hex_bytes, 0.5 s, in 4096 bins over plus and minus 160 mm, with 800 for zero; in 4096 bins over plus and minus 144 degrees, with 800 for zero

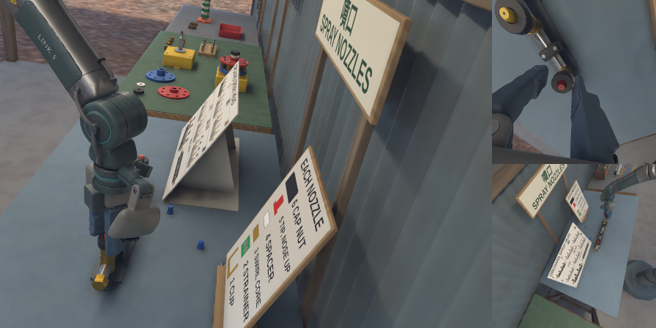R -154 543 608, 0 100 -1, 67 -1 -74, 44. Base. Camera 1460, 8 48 87, 99 -16 0

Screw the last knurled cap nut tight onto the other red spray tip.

8CF7878017FD8094A4837800800800
